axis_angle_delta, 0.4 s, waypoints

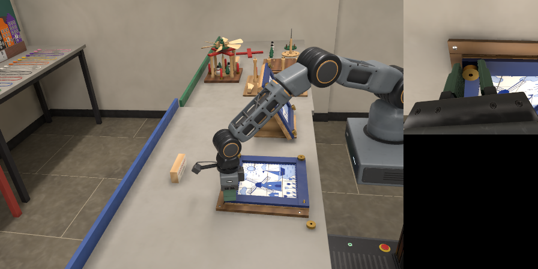R 570 268 45, 1 -1 -100, 22 -98 1, 26. Base. Camera 406 1129 775, 23 -84 -50, -97 -21 -9

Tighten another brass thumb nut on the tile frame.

position: 0.0 0.0 0.0; rotation: 0.00 0.00 -1.00 12.5; gripper: 2.4
base: 0.0 0.0 0.0
